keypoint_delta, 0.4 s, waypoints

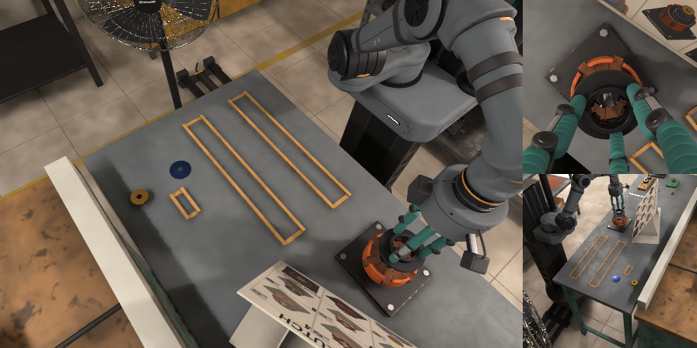R 291 617 226, -10 99 -3, -76 -9 -65, 53. Base. Camera 752, 3 85 52, 100 -3 0

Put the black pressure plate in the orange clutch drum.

R499531500492499495506501506 B500500500
